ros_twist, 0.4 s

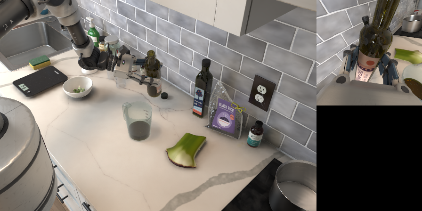R 644 -98 1113, 57 -78 -27, -79 -43 -43, 60. Camera -92 -678 1738, 61 47 -64, 61 -79 0

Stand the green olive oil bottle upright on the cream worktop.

twist: {linear: {x: 0.040, y: -0.091, z: 0.012}, angular: {x: -0.39, y: 0.59, z: -0.02}}
gripper: {position: 0.050}
